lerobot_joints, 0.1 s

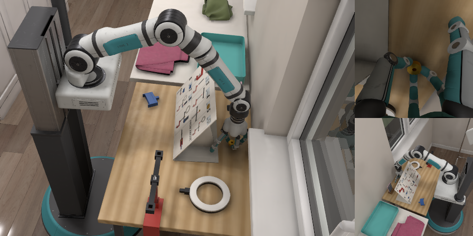R joints 5 58 83 0 39 36, 666 -57 821, 0 0 -100, 74 -67 0, 22, tips 0 -17 144, 95 -31 142, 12 16 145, -12 15 145, -95 -31 142. Torso joints 744. Base. Camera 406 -1100 2045, 1 69 -72, 100 3 4
{"j1.pos": 5.5, "j2.pos": 58.3, "j3.pos": 82.6, "j4.pos": 0.3, "j5.pos": 39.0, "j6.pos": 36.5, "grip.pos": 14, "thumb_x.pos": 0.0, "thumb_y.pos": -17.4, "thumb_z.pos": 144.2, "index_x.pos": 95.3, "index_y.pos": -30.8, "index_z.pos": 142.4, "middle_x.pos": 11.7, "middle_y.pos": 16.3, "middle_z.pos": 145.2, "ring_x.pos": -12.0, "ring_y.pos": 15.4, "ring_z.pos": 145.4, "little_x.pos": -95.3, "little_y.pos": -30.9, "little_z.pos": 141.7, "t1.pos": 743.6, "forward.pos": 0.0, "left.pos": 0.0, "turn_left.pos": 0.0}

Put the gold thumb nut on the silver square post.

{"j1.pos": 5.4, "j2.pos": 55.1, "j3.pos": 84.7, "j4.pos": 0.3, "j5.pos": 40.1, "j6.pos": 36.6, "grip.pos": 4, "thumb_x.pos": 0.0, "thumb_y.pos": 4.8, "thumb_z.pos": 129.2, "index_x.pos": 92.8, "index_y.pos": -30.3, "index_z.pos": 143.5, "middle_x.pos": -2.9, "middle_y.pos": -2.0, "middle_z.pos": 131.1, "ring_x.pos": 3.1, "ring_y.pos": -3.6, "ring_z.pos": 130.4, "little_x.pos": -89.9, "little_y.pos": -28.9, "little_z.pos": 144.7, "t1.pos": 743.7, "forward.pos": 0.1, "left.pos": -0.1, "turn_left.pos": 0.0}
